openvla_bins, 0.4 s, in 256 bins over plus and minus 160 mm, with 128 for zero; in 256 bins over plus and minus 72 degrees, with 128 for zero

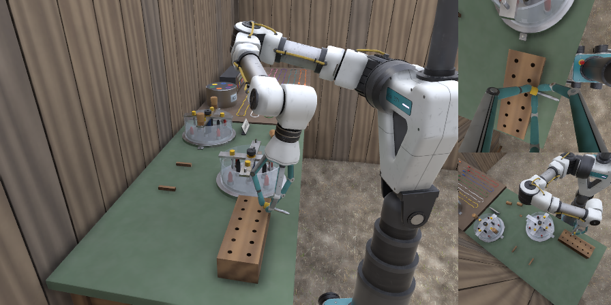R 102 138 894, -16 86 49, 86 36 -36, 16, tips 0 -14 199, 13 7 199, -13 7 199. Base. Camera 625, -2 -89 -45

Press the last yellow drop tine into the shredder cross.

64 115 159 129 134 131 2 128 128 128 128 128 128 128 128 128 128 128 128
